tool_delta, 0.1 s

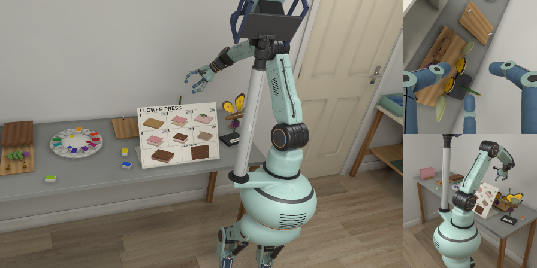R 46 800 1723, -65 76 3, -35 -33 88, 60, tips 0 -38 146, 33 19 146, -33 19 146. Base. Camera 1113, 7 54 84, 99 -12 0

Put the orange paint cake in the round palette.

R500500500t500500500i500499500m500501500 B505470500
